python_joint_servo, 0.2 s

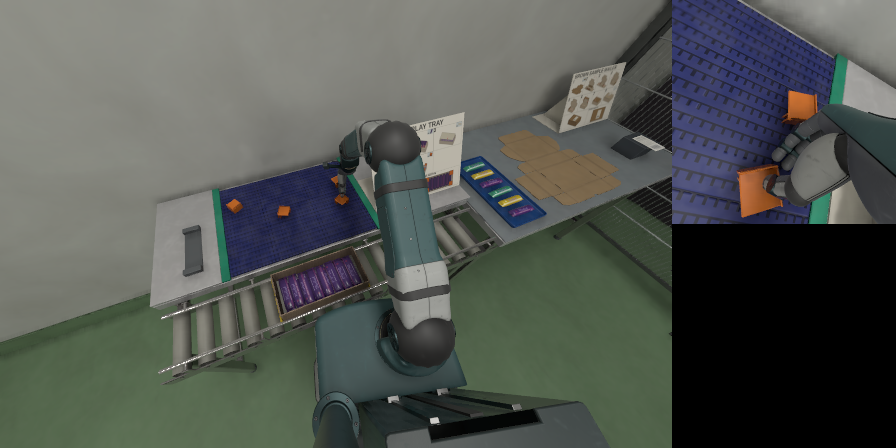R joints -4 50 82 36 10, 646 61 894, -43 8 -90, 90 -8 -43, 18, tips 15 30 124, 21 63 125, 4 63 125. Torso joints 668. Base. Head -7 56. Camera 11 165 1607, 56 -7 -83, -12 -99 0
arm.servo_j([-0.069, 0.870, 1.438, 0.630, 0.181])
arm.gripper.move(0.018)
arm.move_thumb(0.015, 0.030, 0.124)
arm.move_index(0.021, 0.063, 0.125)
arm.move_middle(0.004, 0.063, 0.125)
torso.move(0.668)
base.move(0.000, 0.000, 0.000)
head.move(-0.121, 0.976)

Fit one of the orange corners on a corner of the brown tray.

arm.servo_j([-0.070, 0.873, 1.444, 0.614, 0.184])
